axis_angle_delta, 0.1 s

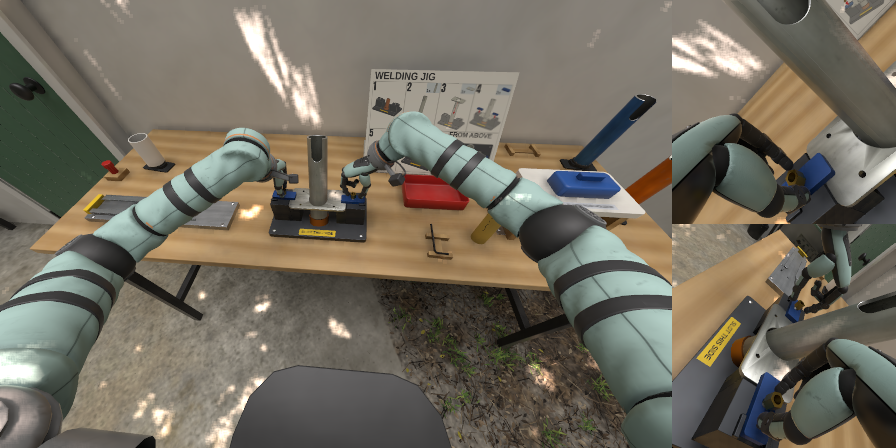R 570 -1 925, 0 -1 -100, 22 98 -1, 12, tips 13 21 104, 13 55 105, 5 36 62. L 570 184 928, 0 0 -100, -100 -3 0, 11, tips 13 -23 105, 13 -57 106, 6 -36 62. Base. Head 5 45. Camera 145 7 1351, 60 6 -79, 8 -100 -1

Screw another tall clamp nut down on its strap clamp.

right position: 0.0 0.1 0.0; rotation: 0.02 0.00 1.00 23.6; gripper: 0.8; thumb: 0.0 0.4 -0.1; index: 0.0 -0.3 -0.1; middle: 0.0 0.0 0.0
left position: 0.1 0.0 0.0; rotation: 0.01 0.00 1.00 23.5; gripper: 0.5; thumb: 0.0 -0.3 0.0; index: 0.0 0.4 -0.1; middle: 0.0 0.0 0.0
head: -0.1 0.1
